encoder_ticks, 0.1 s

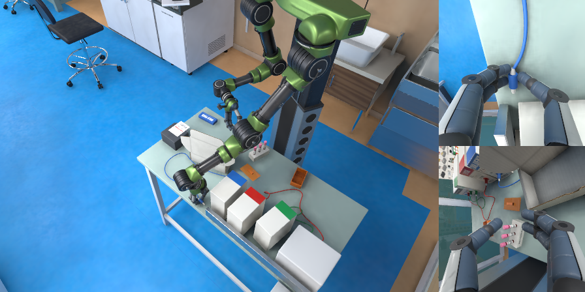R joints -2 -30 115 86 -97 64, 262 -2 1045, 12 76 -64, 38 -63 -67, 30, tips 0 -24 145, 12 23 147, -12 23 146. L joints 4 33 36 6 -108 12, 557 250 877, 1 4 -100, -96 -27 -2, 11, tips 0 18 145, 12 -10 147, -12 -12 147. Torso joints 808. Base. Camera 738 993 2206, -23 -60 -77, -93 37 0
2026,1708,3359,3027,946,2771,30,0,-24,145,12,23,147,-12,23,146,2097,2425,2460,2117,823,2186,11,0,18,145,12,-10,147,-12,-12,147,808,0,0,2048

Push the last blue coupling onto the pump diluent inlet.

2026,1709,3360,3027,946,2774,30,0,-24,145,12,23,146,-12,23,146,2096,2424,2450,2114,843,2186,0,0,0,139,12,2,142,-12,1,142,807,0,0,2048
